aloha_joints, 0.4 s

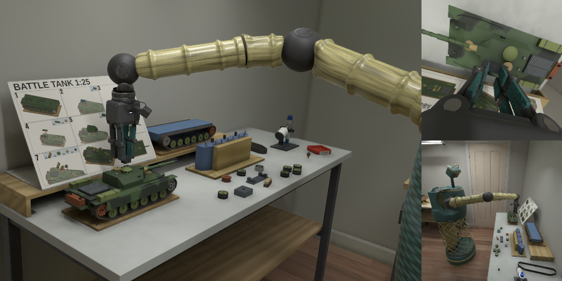R joints 106 17 64 64 -66 -78 -135, 941 -56 147, 0 -1 -100, 7 100 0, 21. Torso joints 626. Camera 119 772 512, 52 -81 -26, -83 -55 7
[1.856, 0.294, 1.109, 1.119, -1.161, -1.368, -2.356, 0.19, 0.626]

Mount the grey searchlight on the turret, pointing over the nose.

[1.855, 0.296, 1.108, 1.120, -1.161, -1.366, -2.358, 0.16, 0.626]
